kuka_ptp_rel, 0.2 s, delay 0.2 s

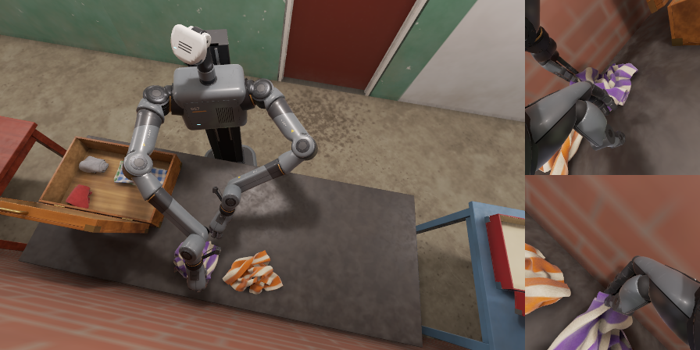R joints 87 34 -103 64 67 -46 73, 773 -101 886, 0 1 -100, 99 -12 0, 0, tips 16 36 124, 24 51 125, 6 54 124, -13 48 121. L joints 78 47 -97 110 41 -41 66, 548 -33 848, 0 0 -100, -78 62 0, 45, tips 17 -16 124, 26 -78 125, 6 -78 124, -15 -78 121. Torso joints 626. Base. Camera 797 108 1999, -39 7 -92, 12 99 3

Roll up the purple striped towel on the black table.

R: PTP_REL {A1 0.04, A2 0.01, A3 -0.01, A4 0.09, A5 -0.05, A6 -0.05, A7 0.08}
R: GRIP(0.0)
L: PTP_REL {A1 -0.49, A2 -5.03, A3 1.05, A4 -7.89, A5 1.52, A6 -1.32, A7 1.42}
